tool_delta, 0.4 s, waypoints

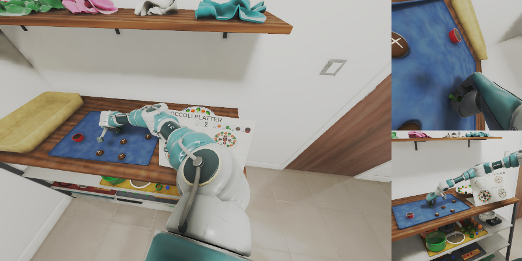R -502 621 557, 12 91 40, -95 0 30, 0, tips 15 36 124, 16 56 125, 7 43 71, -10 40 63, -21 40 57. Base. Head -76 48. Camera 640, 0 75 67, 100 0 0

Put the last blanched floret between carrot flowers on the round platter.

R493498488500500499500t501510497i502490497m500500495r500500497l501500497 B500500500
